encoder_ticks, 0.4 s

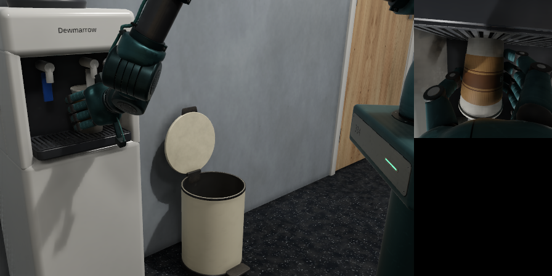R joints 2 69 92 51 -31 -45, 760 -253 735, 64 -69 -34, 70 70 -10, 65, tips 0 -42 145, 35 39 147, 12 41 147, -12 41 147, -35 40 147. Camera 396 710 990, 6 -95 -31, -100 -7 2
2067,2828,3096,2628,1698,1541,65,0,-42,145,35,39,147,12,41,147,-12,41,147,-35,40,147

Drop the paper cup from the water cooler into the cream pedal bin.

2056,2790,3076,2607,1870,1459,49,0,-35,145,35,35,147,12,38,147,-12,39,146,-35,37,146
